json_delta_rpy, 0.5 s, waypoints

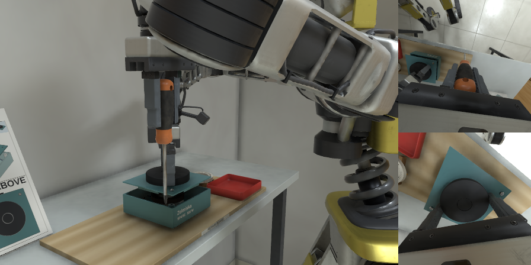R 399 -71 111, 0 0 -100, -31 95 0, 102. L 348 178 283, -1 0 -100, 45 89 0, 33. Base. Camera 220 721 368, 13 -97 -19, -99 -13 0

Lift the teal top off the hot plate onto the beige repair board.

{"right": {"position": {"x": 68.2, "y": 133.0, "z": -4.8}, "grip": 0.79}, "left": {"position": {"x": -0.3, "y": 0.1, "z": 0.1}, "grip": 0.21}}
